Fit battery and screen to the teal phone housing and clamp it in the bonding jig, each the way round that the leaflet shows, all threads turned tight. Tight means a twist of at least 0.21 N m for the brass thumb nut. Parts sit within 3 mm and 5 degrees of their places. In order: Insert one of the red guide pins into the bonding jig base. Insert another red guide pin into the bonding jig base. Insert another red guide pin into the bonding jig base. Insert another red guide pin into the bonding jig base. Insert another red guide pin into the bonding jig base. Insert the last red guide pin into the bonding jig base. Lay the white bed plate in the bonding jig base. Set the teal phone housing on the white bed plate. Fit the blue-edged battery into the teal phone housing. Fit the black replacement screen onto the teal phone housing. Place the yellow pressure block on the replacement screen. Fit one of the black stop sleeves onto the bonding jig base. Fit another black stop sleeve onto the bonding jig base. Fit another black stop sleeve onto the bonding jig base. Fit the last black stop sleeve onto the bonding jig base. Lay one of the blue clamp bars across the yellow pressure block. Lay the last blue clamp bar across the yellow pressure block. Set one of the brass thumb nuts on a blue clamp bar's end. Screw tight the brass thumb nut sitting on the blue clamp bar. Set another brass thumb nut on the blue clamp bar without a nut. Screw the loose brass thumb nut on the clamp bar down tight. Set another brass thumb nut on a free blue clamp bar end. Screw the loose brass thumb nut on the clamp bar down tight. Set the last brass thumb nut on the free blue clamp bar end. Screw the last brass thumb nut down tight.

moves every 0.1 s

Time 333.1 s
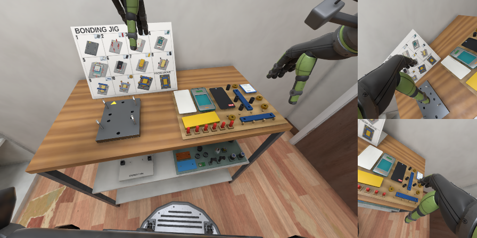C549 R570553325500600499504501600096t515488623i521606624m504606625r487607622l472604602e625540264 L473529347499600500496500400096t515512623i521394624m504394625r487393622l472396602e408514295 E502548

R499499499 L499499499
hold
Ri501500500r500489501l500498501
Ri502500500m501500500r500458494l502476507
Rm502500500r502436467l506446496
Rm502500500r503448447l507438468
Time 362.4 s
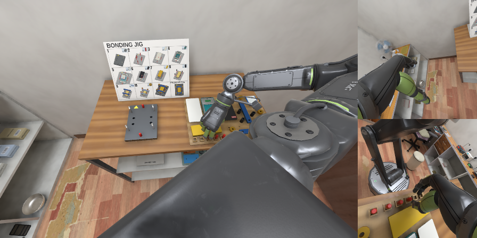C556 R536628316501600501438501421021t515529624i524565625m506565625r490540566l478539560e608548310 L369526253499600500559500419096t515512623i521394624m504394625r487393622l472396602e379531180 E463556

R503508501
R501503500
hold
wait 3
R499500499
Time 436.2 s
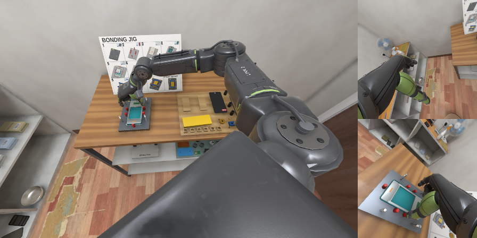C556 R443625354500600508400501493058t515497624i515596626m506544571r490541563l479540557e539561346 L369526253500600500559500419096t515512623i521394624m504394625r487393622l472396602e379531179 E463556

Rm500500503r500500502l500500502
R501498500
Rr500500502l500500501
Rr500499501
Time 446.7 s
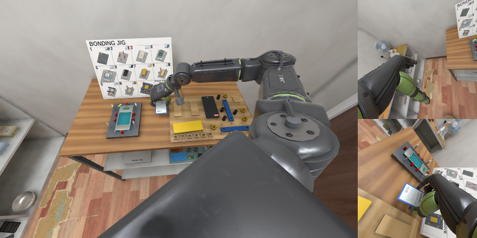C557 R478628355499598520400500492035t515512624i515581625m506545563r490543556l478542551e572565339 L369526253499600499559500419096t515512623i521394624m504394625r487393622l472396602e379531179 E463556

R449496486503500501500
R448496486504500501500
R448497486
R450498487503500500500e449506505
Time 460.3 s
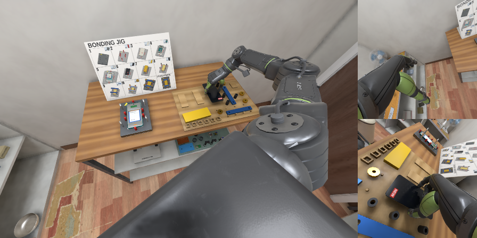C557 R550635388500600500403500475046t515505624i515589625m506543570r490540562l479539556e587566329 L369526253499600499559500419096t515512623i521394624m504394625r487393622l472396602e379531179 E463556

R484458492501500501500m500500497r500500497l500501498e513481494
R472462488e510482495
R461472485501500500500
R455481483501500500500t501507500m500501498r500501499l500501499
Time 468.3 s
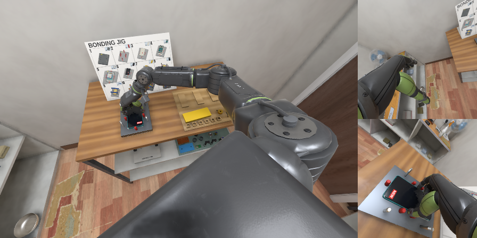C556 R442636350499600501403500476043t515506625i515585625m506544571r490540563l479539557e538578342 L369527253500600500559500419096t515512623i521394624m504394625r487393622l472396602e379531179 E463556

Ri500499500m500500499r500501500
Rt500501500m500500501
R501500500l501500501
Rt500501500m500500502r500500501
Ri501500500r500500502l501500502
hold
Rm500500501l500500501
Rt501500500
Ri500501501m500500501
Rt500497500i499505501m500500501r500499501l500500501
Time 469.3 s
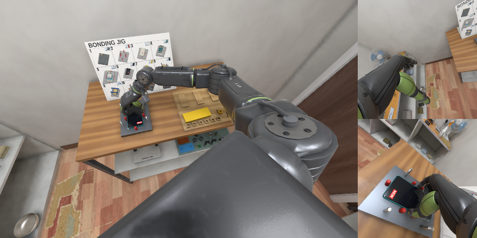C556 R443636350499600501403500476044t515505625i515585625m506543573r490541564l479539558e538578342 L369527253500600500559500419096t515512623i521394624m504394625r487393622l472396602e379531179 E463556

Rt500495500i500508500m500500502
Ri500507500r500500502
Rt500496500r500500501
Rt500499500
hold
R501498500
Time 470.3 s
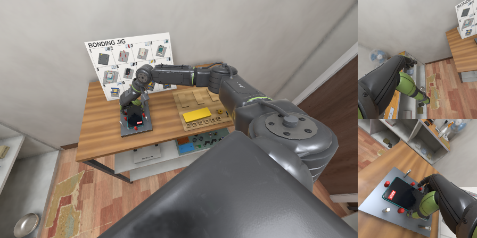C557 R443633350499600501403500476053t515500625i515593626m506543574r490540566l479539559e538577342 L369527253500600500559500419096t515512623i521394624m504394625r487393622l472396602e380531179 E463556

R504492499
R502496500
hold
hold
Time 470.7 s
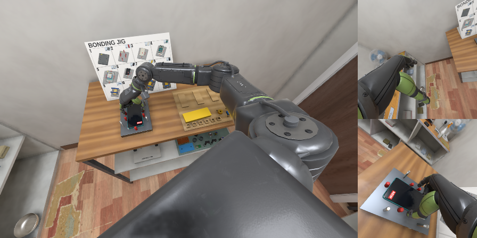C557 R443631350499600501403500476053t515500625i515593626m506543574r490540566l479539559e539576343 L369527253500600500559500419096t515512623i521394624m504394625r487393622l472396602e379531179 E463556

hold
Rt500499500i501501500m500500502
Rt500496500i503505500m499502515
Rt500492499i506509499m498518537
Rt500489499i506508500m499549547
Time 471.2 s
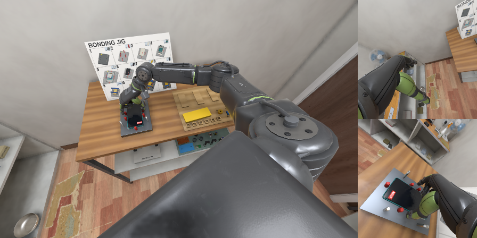C557 R443631350499600501403500476065t515495624i519600625m505550601r490540566l479539559e539576343 L369527253500600500559500419096t515512623i521394624m504394625r487393622l472396602e379531179 E463556

Rt500491499i506507499m501558535
Ri503505499m502541514
Rm502522501
hold
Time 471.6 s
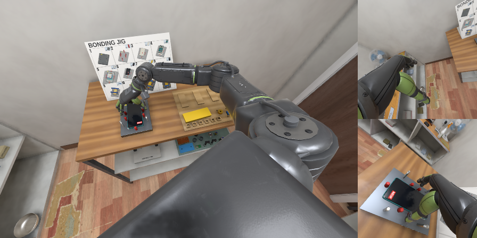C557 R443631349499600501403500476096t515488623i523606624m506603626r490540566l479539559e539576343 L369527253500600500559500419096t515512623i521394624m504394625r487393622l472396602e379531179 E463556

hold
Rm500502500
Rt500504501i500498501m500498500
R509498500500502500500t500517501i500488501m500489499
R521498500500505500500m500489500
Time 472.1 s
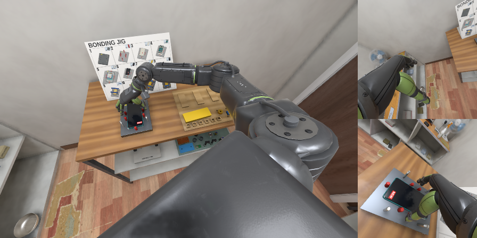C557 R444631349500600501403500477094t515493624i523602625m507602625r490540566l479539559e540576343 L369527253500600500559500419096t515512623i521394624m504394625r487393622l472396602e380531179 E463556

R535499502500513500500t500513500i500488500m500488500
R545499502500522500500t500505500i500496500m500495500
R552500501500527500500i500495500m500495500
R553499501500529500500i500496500m500495500
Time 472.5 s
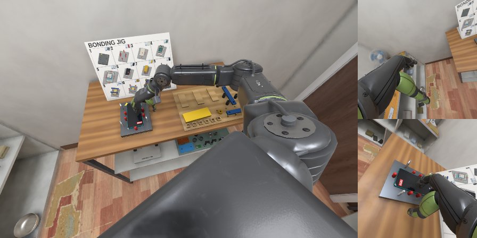C557 R462631350500600501400500505070t515506624i523591625m507591625r490540566l479539559e560574341 L369527253500600500559500419096t515512623i521394624m504394625r487393622l472396602e379531179 E463556

R554498501499531500500m500496500
R554498501499531500500
R553499501500531500500
R553499502500531500500
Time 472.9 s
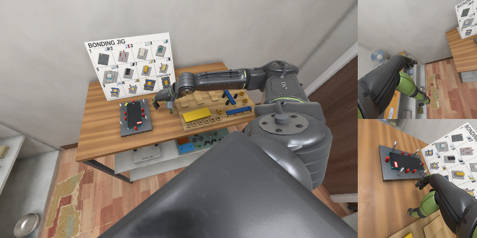C556 R485631350500600501413499549067t515506624i523588625m506588625r490540566l479539559e581570333 L369527253500600499559500419096t515512623i521394624m504394625r487393622l472396602e379531179 E463556

R554499502499531500500
R554500501499531499500
R552501501500530499500
R549502501500528500500
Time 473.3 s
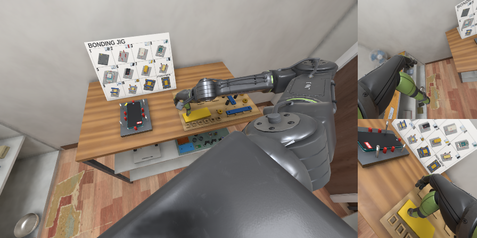C556 R508631351501600501443500582067t515506624i523588625m506588625r490540566l479539559e595561324 L369527253499600499559500419096t515512623i521394624m504394625r487393622l472396602e379531179 E463556

R543505501499523500500
R535508500499518500500
R523510500500511499500
R512511500
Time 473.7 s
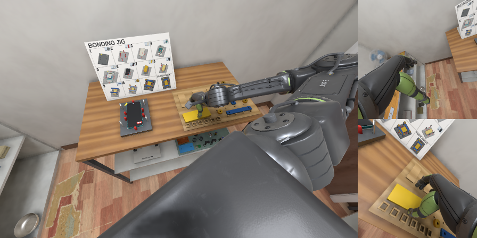C556 R523634351501600501468500595067t515506624i523588625m506588625r490540566l479539559e600555320 L369526253499600499559500419096t515512623i521394624m504394625r487393622l472396602e379531179 E463556

R504509500
hold
R500500499
hold
hold
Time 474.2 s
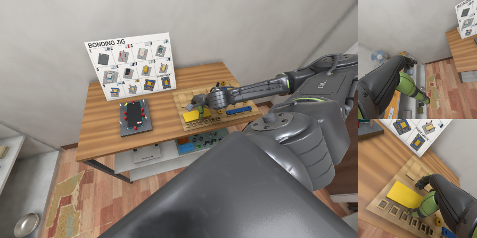C556 R524636351501600501468500595067t515506624i523588625m506588625r490540566l479539559e600556319 L369527253499600499559500419096t515512623i521394624m504394625r487393622l472396602e379531179 E463556

hold
hold
R499500500
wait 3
R501499501
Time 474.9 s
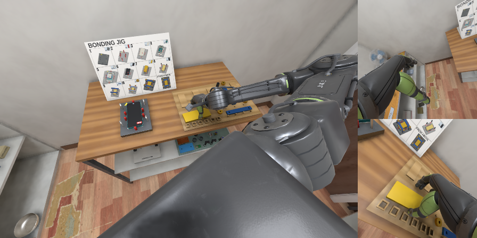C556 R524636351502600501468500595067t515506624i523588625m506588625r490540566l479539559e600556320 L369527253499600499559500419096t515512623i521394624m504394625r487393622l472396602e379531179 E463556

R501499502
R500501502
R500503500
R500505499
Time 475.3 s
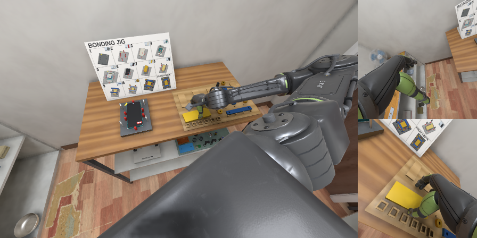C556 R524637352502600501468500595067t515506624i523588625m506588625r490540566l479539559e600556320 L369527253499600499559500419096t515512623i521394624m504394625r487393622l472396602e379531179 E463556

R500506499
hold
hold
R501499500
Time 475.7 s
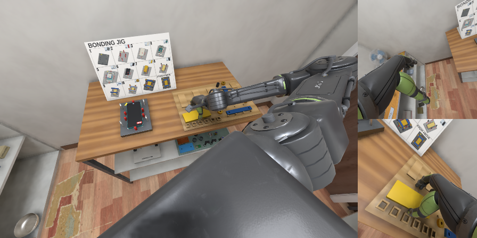C556 R524639352502600501468500595067t515506624i523588625m506588625r490540566l479539559e600557320 L369527253499600499559500419096t515512623i521394624m504394625r487393622l472396602e379531179 E463556

hold
hold
R499500501
R499500503
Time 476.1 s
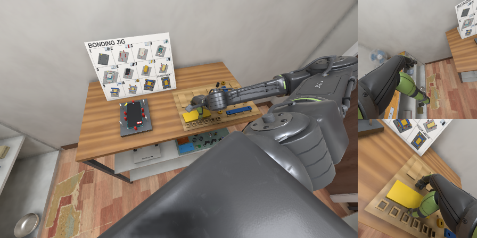C556 R524639352502600501468500595067t515506624i523588625m506588625r490540566l479539559e600557320 L369527253499600499559500419096t515512623i521394624m504394625r487393622l472396602e379531179 E463556

R499499504
R499499504
R499499504
R499499503t500502500
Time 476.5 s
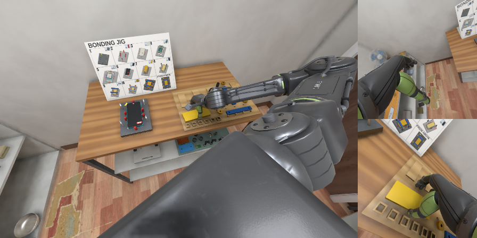C556 R523639354502600501468500595068t515505624i523588625m506588625r490540566l479539559e599558321 L369527253499600499559500419096t515512623i521394624m504394625r487393622l472396602e379531179 E463556

hold
hold
Rt501502500
R501500498
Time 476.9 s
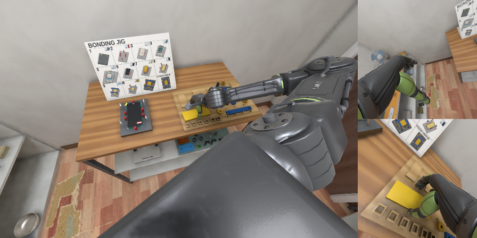C556 R523639354502600501468500595067t515506624i523588625m506588625r490540566l479539559e599558321 L369527253499600499559500419096t515512623i521394624m504394625r487393622l472396602e379531179 E463556

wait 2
Rt499500500
Rt500499500
R500499499
R501499498
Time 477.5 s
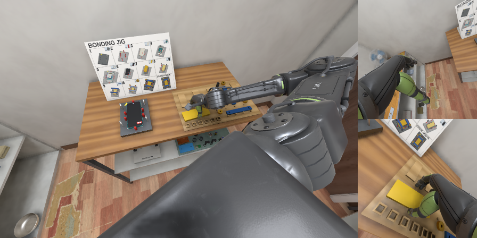C556 R523639354502600501468500595066t515506624i523588625m506588625r490540566l479539559e599558321 L369527253499600499559500419096t515512623i521394624m504394625r487393622l472396602e379531179 E463556

R501499497
R501500498
R500502499
R500504499
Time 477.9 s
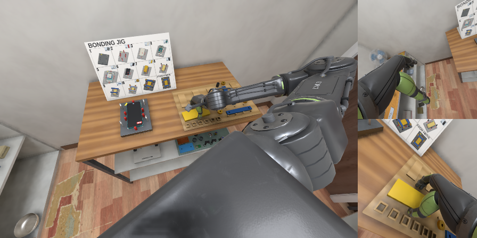C556 R523640353502600501468500595066t515506624i523588625m506588625r490540566l479539559e599558321 L369527253499600499559500419096t515512623i521394624m504394625r487393622l472396602e379531179 E463556

R500504499
R500502500
hold
hold
Rt500505500i500495500m500495500
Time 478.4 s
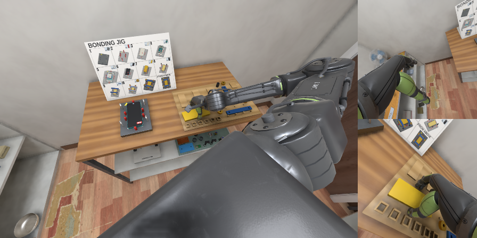C556 R523641353502600501468500595066t515506624i523588625m506588625r490540566l479539559e599559321 L369527253499600499559500419096t515512623i521394624m504394625r487393622l472396602e379531179 E463556

hold
Rt500505500i500495500m500495500
Rt499500500i500495500m500495500
Rt500499500i500495500m500495500
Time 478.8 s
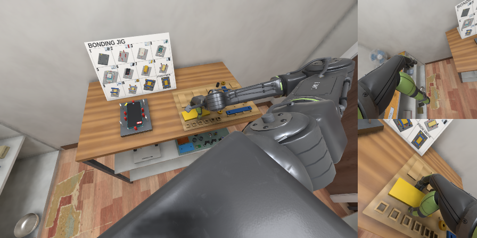C556 R523641353502600501468500595056t515510624i523581625m506581625r490540566l479539559e599559321 L369527253499600499559500419096t515512623i521394624m504394625r487393622l472396602e379531179 E463556

Ri500495500m500495500
Ri500495500m500495500
R501500499i500495500m499500500
Rt500503500i501500500m500499500
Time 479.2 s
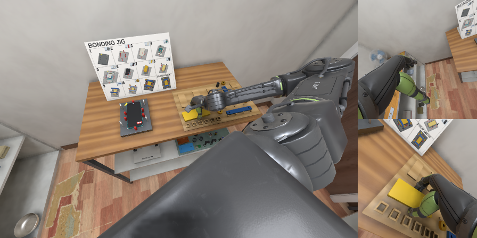C556 R523641353502600501468500595054t515508624i523577626m506578625r490540566l479539559e599559321 L369527253499600499559500419096t515512623i521394624m504394625r487393622l472396602e379531179 E463556

Rt500509500i500499500m500498499r500500499l500500499
Rt500514500i500497500m500495499r500500497l500500497
Rt501513499i499495499l501500497
R500498500t501513499i499493499m500493499r500500497
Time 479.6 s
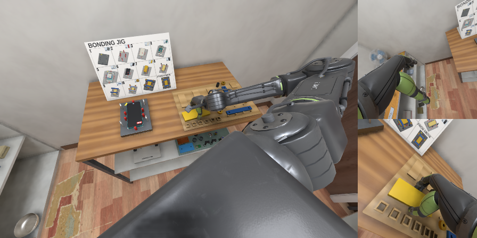C556 R523641353502600501468500595052t515511625i524578625m506578625r490540563l479539557e599559321 L369527253499600499559500419096t515512623i521394624m504394625r487393622l472396602e379531179 E463556

R500490500r500500497l501501498
R499479499500499500500l501501498
R494467498500493500500r500500497l500500498
R486461496500487500500m500493498r500500497l500500498
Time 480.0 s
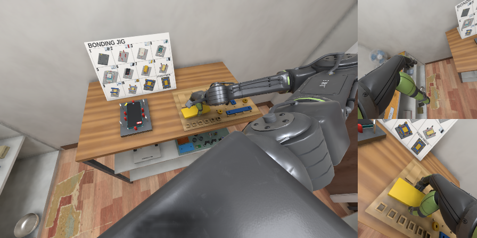C556 R522631353502600501462500592052t515511625i523577625m506578626r490540560l479540554e600555319 L369526253499600499559500419096t515512623i521394624m504394625r487393622l472396602e379531179 E463556

R473464492500481500500
R461472489500476500500r500501497l500501498
R453481489500474501500
R450489489500474501500e473519523
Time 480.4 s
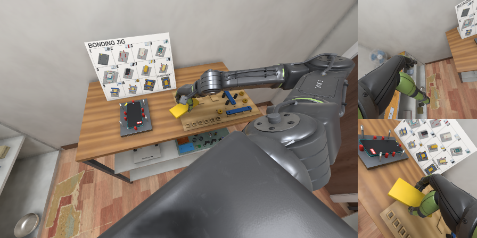C556 R507621349501600501436500577052t515511625i523577625m506577625r490541557l479541552e597558323 L369526253499600500559500419096t515512623i521394624m504394625r487393622l472396602e379531179 E463556

R449495489500475500500r499501499l500501499e469522525
R449497490500475500500e465523524
R450499490500475500500e461522522
R449498491500475500500r500502499e458516522
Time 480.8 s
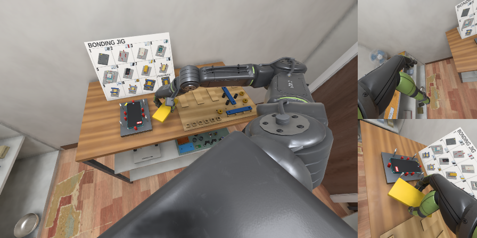C556 R482620345501600501410501543052t516511625i523577625m506577625r490542557l478542551e582567334 L369526253499600499559500419096t515512623i521394624m504394625r487393622l472396602e379531179 E463556

R449498492500475500500
R449498494500474501500
R450500497500474501500
R450501501501475501500
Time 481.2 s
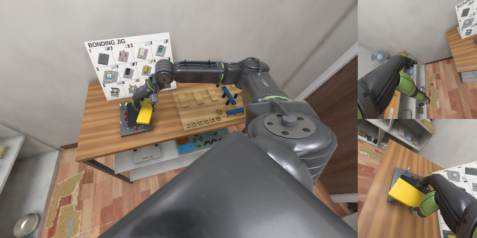C556 R462620343501600500401501511052t516511625i523577625m506577625r490543556l478542551e561572341 L369526253499600499559500419096t515512623i521394624m504394625r487393622l472396602e379531179 E463556

R454505506501476501500
R460509510501478501500
R472514512500483501500
R483517512500489501500
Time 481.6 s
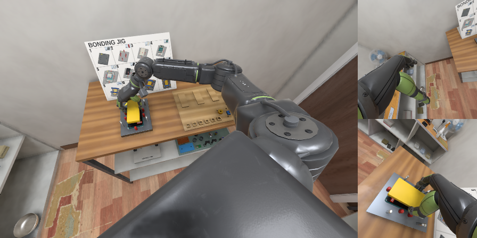C557 R444626348500600500403500477052t516511625i523577625m506577625r490543556l478542551e541576343 L369526253500600499559500419096t515512623i521394624m504394625r487393622l472396602e380531179 E463556

R494518508501495500500
R500514503
R502507500
R502501500500500501500
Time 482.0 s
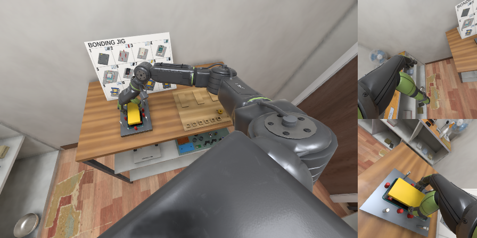C557 R443631349501600501403501475052t516511625i523577625m506577625r490543556l478542551e538579342 L369526253500600500559500419096t515512623i521394624m504394625r487393622l472396602e380531179 E463556

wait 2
R501499500
hold
R501500500
R500502499501500500500
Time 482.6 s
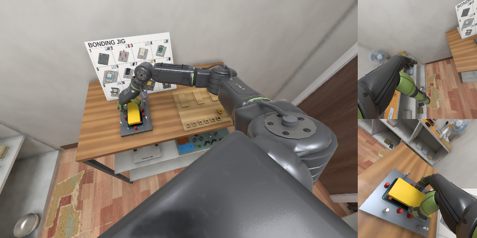C557 R443631349500600501403500475052t516511625i523577625m506577625r490543556l478542551e538579342 L369526253500600500559500419096t515512623i521394624m504394625r487393622l472396602e379531179 E463556

R500503499
R500504499
R501504500
R501503500
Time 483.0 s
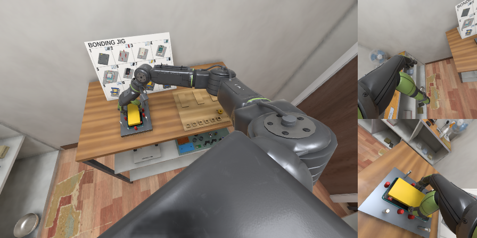C557 R442633349500600502403501475052t516511625i523577625m506577625r490543556l478542551e537580341 L369526253500600500559500419096t515512623i521394624m504394625r487393622l472396602e380531179 E463556

R501502500
R501501499
R501500499
hold
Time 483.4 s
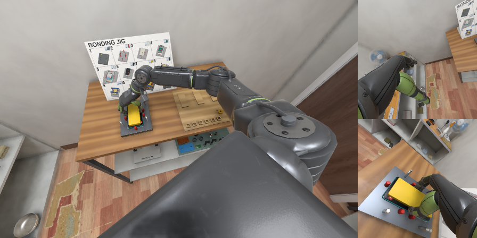C557 R442635349500600502403501475052t516511625i523577625m506577625r490543556l478542551e537580341 L369526253500600500559500419096t515512623i521394624m504394625r487393622l472396602e379531179 E463556

R501500500
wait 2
Rt500508499i500496499m500496499
Rt500502500i500499500m500499500
Rt500499500i500502500m500502500
Rt500497500i500504500m500504500
Rt500496500i500505500m500505500
hold
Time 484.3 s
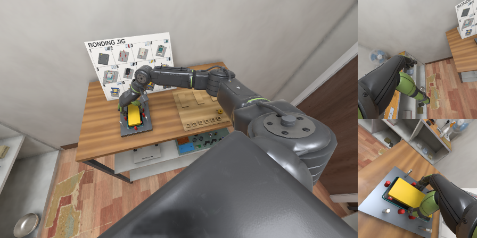C556 R442635349500600502403501475057t515508624i524580625m506580625r490543556l478542551e537580341 L369526253500600500559500419096t515512623i521394624m504394625r487393622l472396602e379531179 E463556

Rt500499500i500504500m500504500r500498502l500499502
Rt500502500r500497503l501498503
Rr500498506l500499503
Rr500499505l501498503
